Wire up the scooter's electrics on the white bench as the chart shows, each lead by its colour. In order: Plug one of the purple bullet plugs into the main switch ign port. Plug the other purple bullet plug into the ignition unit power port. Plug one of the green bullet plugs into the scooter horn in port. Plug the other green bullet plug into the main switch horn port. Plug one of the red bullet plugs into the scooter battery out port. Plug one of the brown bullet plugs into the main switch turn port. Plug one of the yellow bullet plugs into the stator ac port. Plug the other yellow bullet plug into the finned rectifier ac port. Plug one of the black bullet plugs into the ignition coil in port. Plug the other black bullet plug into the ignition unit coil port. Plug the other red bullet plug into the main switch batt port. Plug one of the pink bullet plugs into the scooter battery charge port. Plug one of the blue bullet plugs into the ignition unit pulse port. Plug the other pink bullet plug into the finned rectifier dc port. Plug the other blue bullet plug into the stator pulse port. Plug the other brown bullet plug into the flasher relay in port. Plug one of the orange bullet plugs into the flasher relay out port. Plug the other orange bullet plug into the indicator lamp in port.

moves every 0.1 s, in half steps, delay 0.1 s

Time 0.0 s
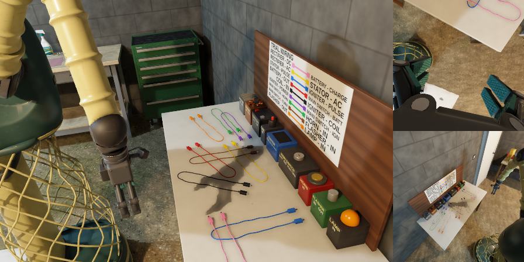C530 R442640400499600500533500406112e411473442

hold
R500498502 B503500499
B511500496
R502500502 B522500492
R504502502 B533500488
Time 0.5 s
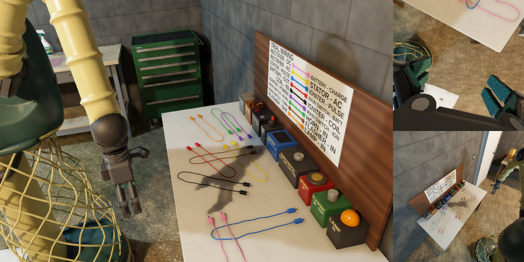C530 R444640400500600500532500405112e415473442

B542499485
B550499482
B556499481
B560499479
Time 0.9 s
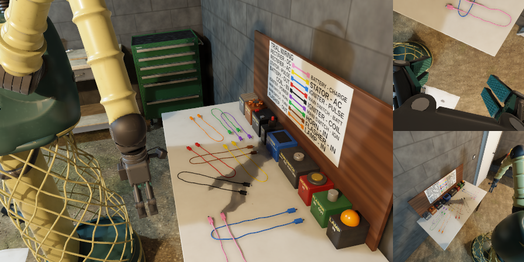C530 R458640398500600500527500404112e430473442

R500500500 B563499478
B564499478
R500500500 B562499478
B558499479
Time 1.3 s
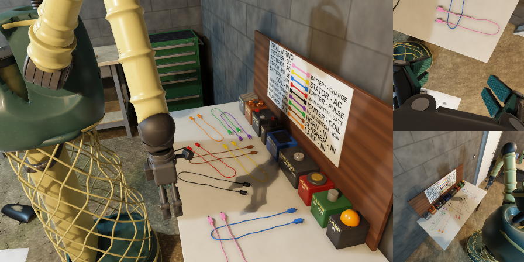C530 R476640396499600500520500402112e451473441

B552499481
R498498502 B545499484
B536499488
B525500492
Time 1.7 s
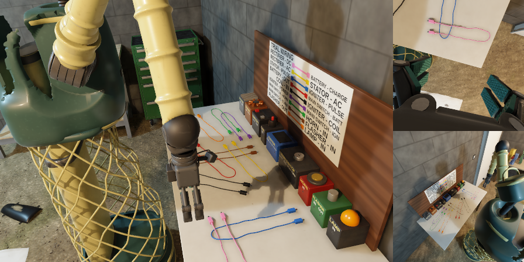C530 R488640393499600500515500401112e465474440

B514500497
hold
hold
hold
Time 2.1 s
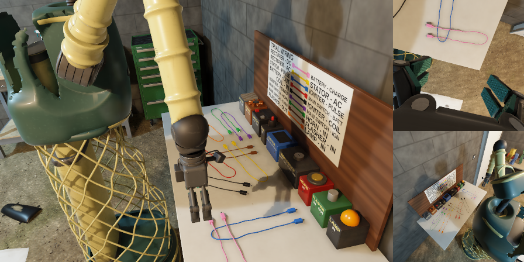C530 R490640393499600500515500401112e468474440

hold
hold
R500502500
R498510500e500512500
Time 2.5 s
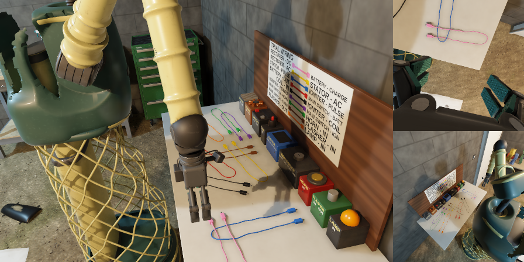C530 R490640393499600500515500401112e468474439

R499522502e500524502
R499536502e500536500
R500546502e501544496
R500552500e502548493
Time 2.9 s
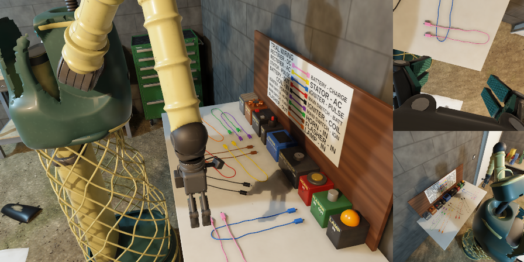C530 R490648393499600500515500401112e468481439

R500544500e501544496
R499538502e500540500
R499538502e500540500
R499538502e500540500
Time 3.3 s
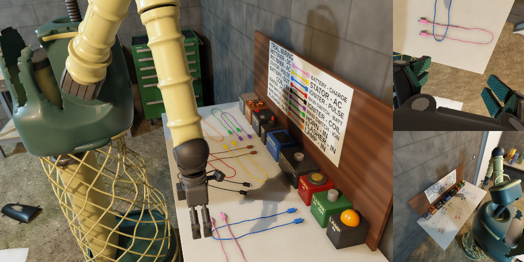C530 R490658393499600500515500401112e469491438

R500538500e500540500
R500538500e500540500
R500536500e498538500
R499536502e499538502
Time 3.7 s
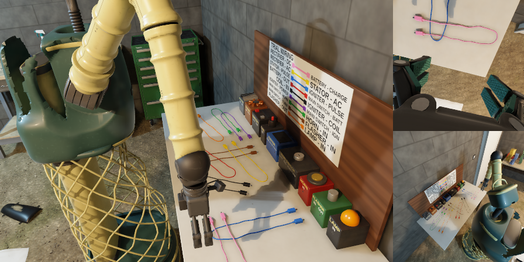C530 R490667393499600500515500401112e469499438

R499540502e500540500
R500540502e500540500
R500532500e497536505
R500520500e496526509
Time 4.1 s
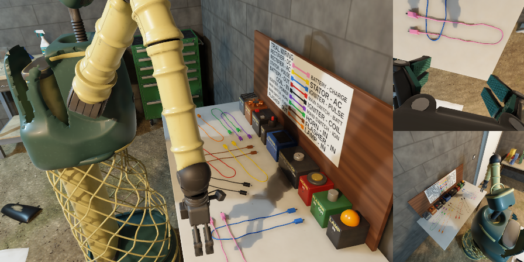C530 R490675393499600500515500401112e468508439

hold
hold
hold
hold
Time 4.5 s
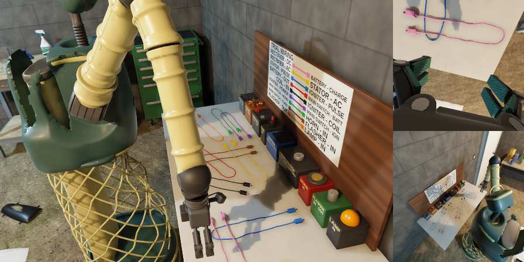C530 R490676393499600500515500401112e468509440

hold
hold
Re483498484
Re467494467
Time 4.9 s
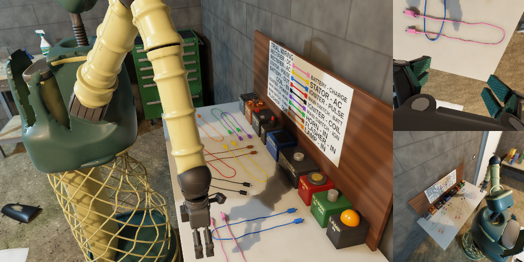C530 R490676393499600500515500401112e467509438

R498500500e463494462
Re464496466
Re465498468
Re465498468
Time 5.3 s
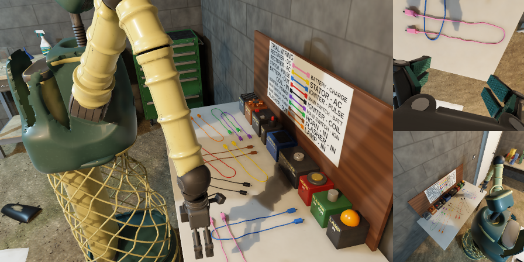C530 R490676393499600500515500401112e459508430

Re467500467
Re467500467
Re466502465
Re464504466
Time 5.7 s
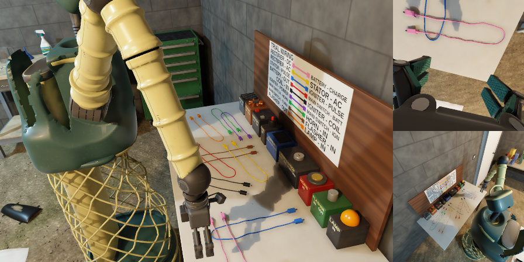C530 R490676393499600500515500401112e451508423

Re463506466
Re462506464
Re462508462
Re459510461
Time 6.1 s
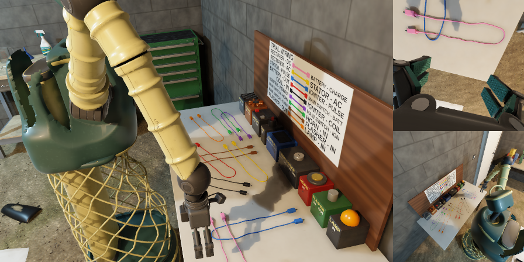C530 R490676393499600500515500401112e443510415

Re456514457
R502498508500500500460e463512466
R506500523500502500460e492504492
R514502546500504500460
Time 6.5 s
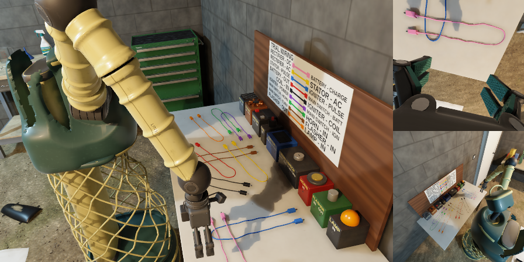C530 R491676395500600500514500401093e436512409

R528504578500510500460
R534506603500516500463
R538506616500520500500
R539506622500522500500
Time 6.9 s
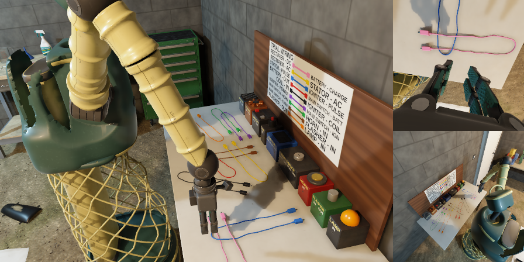C530 R498678415499600500503500400034e452509424

R539508622500524498500
R541510622501526498500
R542508624502528500500
R542506624502528500500
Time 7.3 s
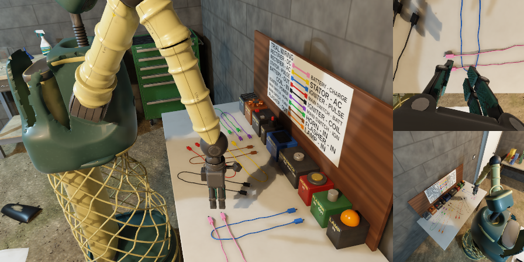C530 R507680441500600499484499401034e470507447

R542506624502530500500
R542508624502532500500
R542508624502532500500
R544508623502532500500e533510589
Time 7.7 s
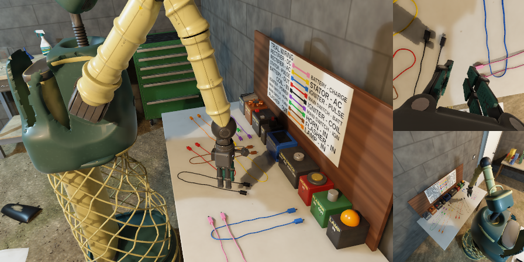C530 R517682468499600499461499408034e482509472

R544506623501532498500e527512590
R541506622503532497500e523512597
R544506623504532499500e519516600
R544508623502534500500e515518599
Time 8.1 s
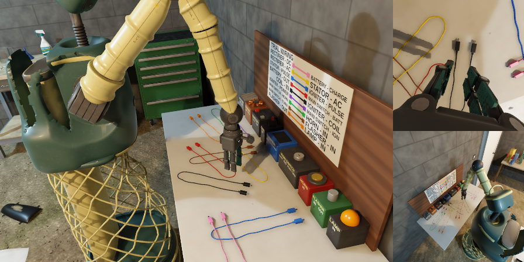C530 R526684495499600499440499420034e488512495

R544508623502534500500
R544508623502532500500
R544506623501532498500
R542506624501530498500
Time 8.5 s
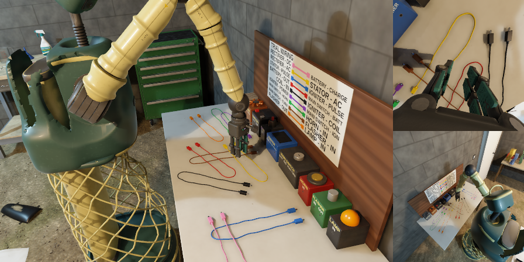C530 R535686522500600499422499438034e489517519

R544506623502530500500
R543508621502530500500
R543508621502528500500e490538589
R542508624502526500500e497538563
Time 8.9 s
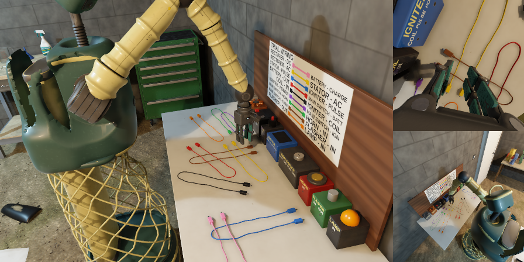C530 R545688549499600499410499457034e487525541

R542508624502524500500e511538534
R542510617501522498500e519538520
R539514606501518498500e526542512
R533518591502514500500e529544507
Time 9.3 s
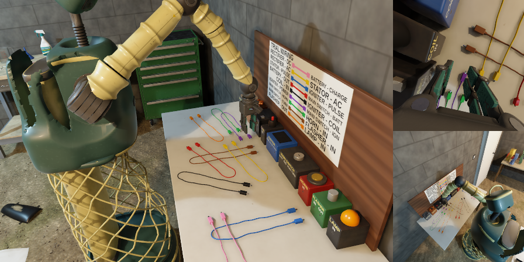C530 R554691574499600500404499472034e490534548

R524526562502510500500e529542501
R513532536501506498500e526534496
R508524515501502498500e520522489
R510514506e517514485
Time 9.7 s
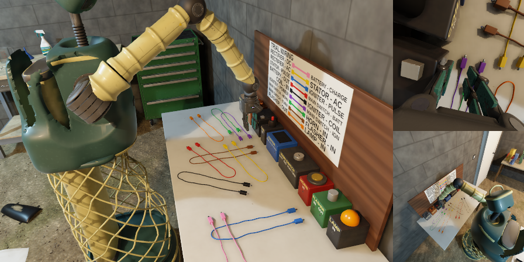C530 R556696584501600500402500478032e494541548

Re516510482
R508508500
hold
hold
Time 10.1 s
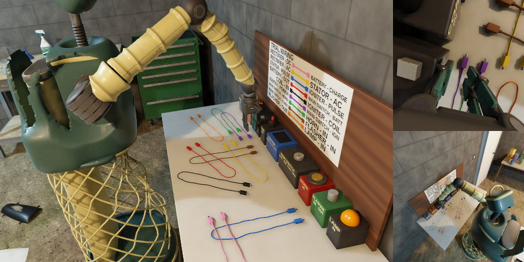C530 R556696584501600500402501478032e495541547

hold
R508504498499498504503
R507508496499496504503
R502502501500500500503
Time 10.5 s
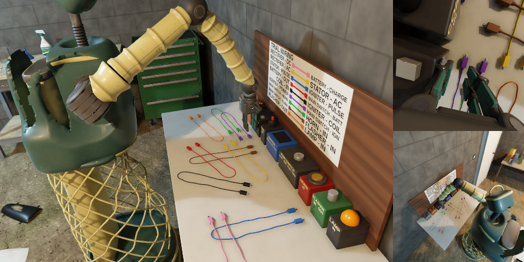C530 R556697584501600500403501478033e495542547

R502500501500502500503
hold
R504498499500498502497
hold
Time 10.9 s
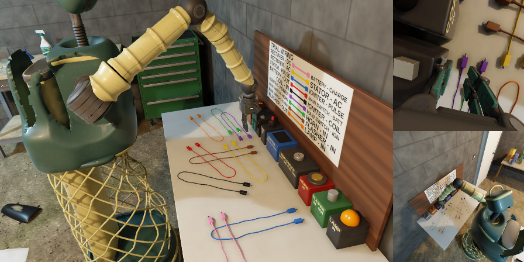C530 R556697584502600500402502479032e495541548

hold
R501500496
R495502487e508498483
R487506481e512496472
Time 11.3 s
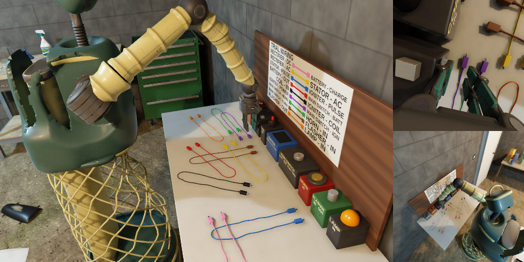C530 R556697583501600500402501479032e496541546

R488504486e509496479
hold
R500498500
hold
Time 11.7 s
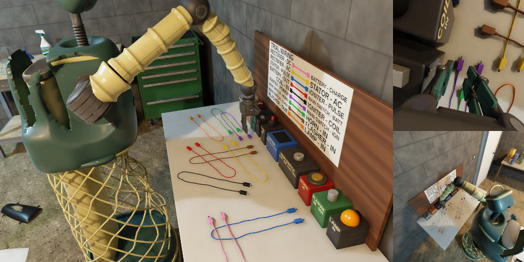C530 R554697581501600500402501478032e497540543

R500500500500500500496
R500504500
R499510502
R499512502498502500500
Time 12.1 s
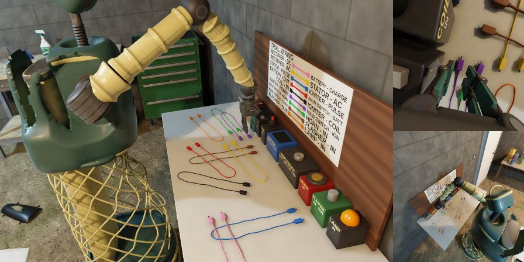C530 R554699582501600500402501478028e497541544

R498510500
R498510500500502500500
R499510502
R499510502
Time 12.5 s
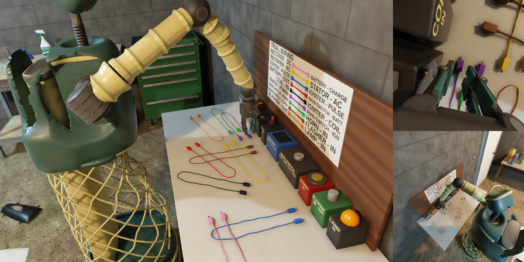C530 R554701582501600500402501480028e498543545

R498512500
R498512500
R500510500
R500510500
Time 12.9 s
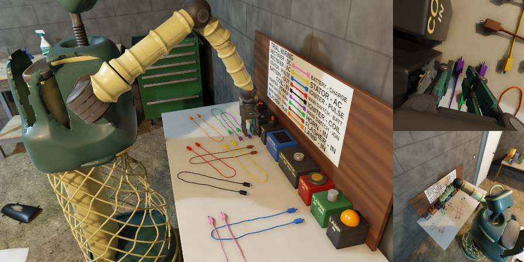C530 R554703582501600500402501480028e498545546

R500512500500502500500
R500512500
R500510500
R500510500
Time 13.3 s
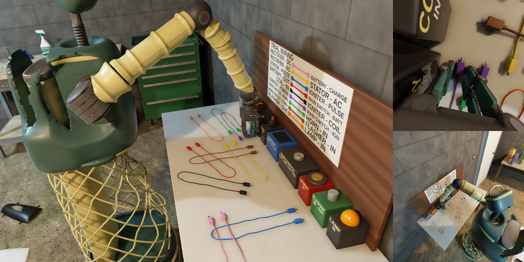C530 R554706582501600500402501481028e499547546

R498510500
R498510500
R500500500
hold
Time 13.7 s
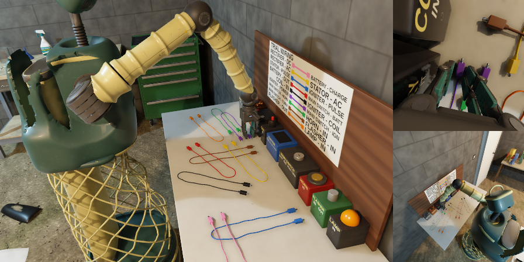C530 R554707582501600500402500481028e499547546

hold
R498500500
hold
hold
R500500502500500500472
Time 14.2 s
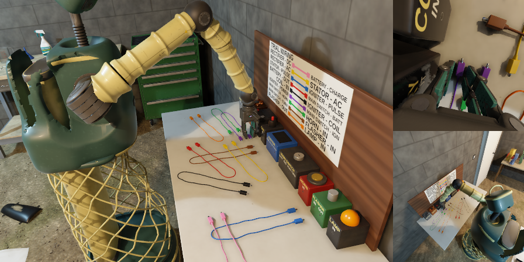C530 R554707582501600500402501481028e499547547

hold
hold
hold
hold
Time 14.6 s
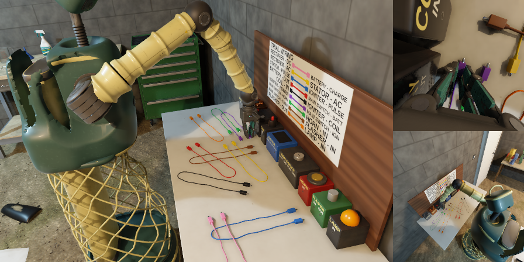C530 R554707582501600500402501481013e499547547

hold
R498490500
R498474500
R500448498500494500500
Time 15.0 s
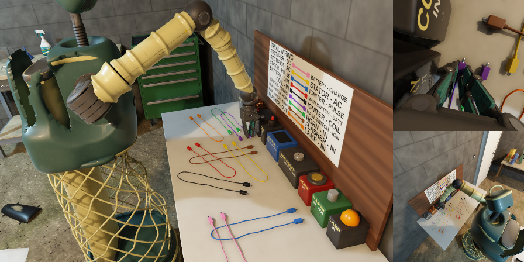C530 R554704582501600500402501481013e498545546

R499418496500486500500
R498396492500480500500
R498384484500474502500e473420443
R496380476499470502500e474420428
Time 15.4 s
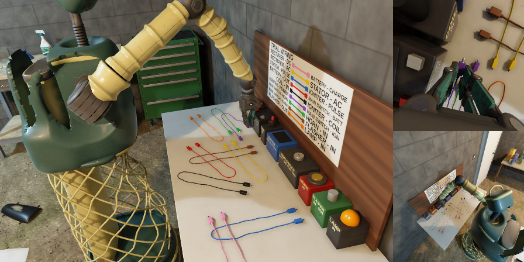C530 R554683580501600500406501466013e492530539

R499378465499466502500
R497382455500464502500
R494388446500462502500
R494404427498460500500
